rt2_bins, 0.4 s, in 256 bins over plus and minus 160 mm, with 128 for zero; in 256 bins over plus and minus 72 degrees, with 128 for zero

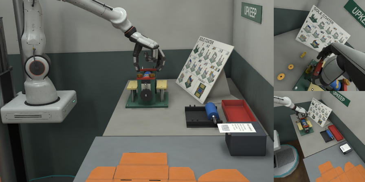R 579 147 148, 0 -1 -100, 100 10 0, 77, tips 21 15 177, 34 112 178, 9 116 179, -14 57 94, -31 56 84. Base. Camera 669 -1569 532, -9 96 -28, 100 8 -5

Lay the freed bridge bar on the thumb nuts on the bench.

0 128 128 128 128 128 128 143 128 138 127 127 130 127 128 126 127 128 128 125 129 129 125 128 128 128
